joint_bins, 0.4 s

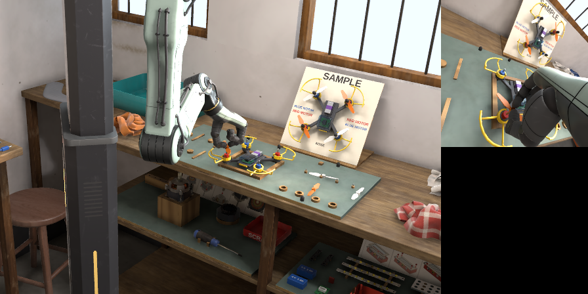R joints -61 -11 116 -30 -80 50, 346 300 76, 2 0 -100, 99 17 2, 0, tips 22 41 129, 25 66 131, 8 53 78, -13 50 69. Torso joints 766. Base. Camera -202 -1378 838, 27 88 -40, 96 -27 6

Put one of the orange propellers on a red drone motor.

130 127 124 131 136 125 0 128 128 128 128 128 128 128 128 128 128 128 128 128 128 128 128
